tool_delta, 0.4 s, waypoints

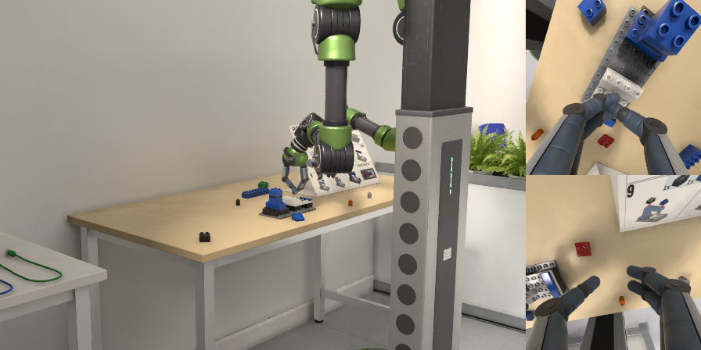R 233 429 2428, 0 100 0, 77 0 64, 37, tips 0 -27 145, 12 27 146, -12 27 146. L 112 457 2274, 0 100 0, -95 0 30, 0, tips 0 -2 141, 12 0 145, -12 -2 144. Base. Camera 1310, 0 17 98, 100 0 0

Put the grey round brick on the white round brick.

R489508500498528438501t500499500i500501500m500500501 L539489460500500505500t500506502i500496502m500495502 B500500500
